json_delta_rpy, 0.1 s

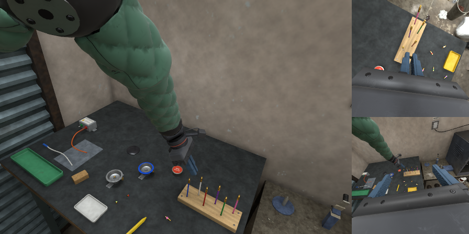R 636 -121 560, 53 78 -34, 83 -55 5, 110. L 797 334 178, 45 -21 -87, -43 -90 0, 7. Camera 648 -154 727, 12 83 -54, 99 -11 6

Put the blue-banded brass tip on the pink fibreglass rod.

{"left": {"position": {"x": 14.4, "y": -6.9, "z": -0.1}, "rotation": {"roll": 0.0, "pitch": 0.0, "yaw": -0.7}, "grip": 0.00}}
